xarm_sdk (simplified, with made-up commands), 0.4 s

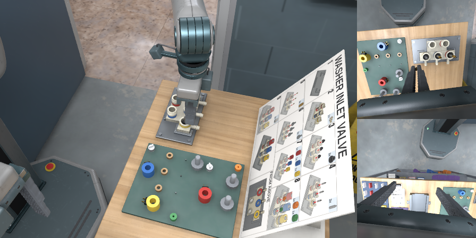R 475 -278 238, 0 0 -100, 0 100 0, 128. L 610 177 105, 1 0 -100, -17 99 0, 7. Camera 777 -346 776, -23 59 -78, 93 36 0
right.set_servo_cartesian([475.1, -277.6, 238.3, 179.9, -0.1, 180.0])
right.set_gripper_position(850)
left.set_servo_cartesian([609.7, 177.5, 105.3, -179.8, 0.4, -170.3])
left.set_gripper_position(47)

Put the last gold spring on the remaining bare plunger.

right.set_servo_cartesian([475.0, -277.2, 238.4, 179.9, -0.1, 180.0])
left.set_servo_cartesian([582.1, 215.2, 84.2, -179.7, -0.1, -174.1])
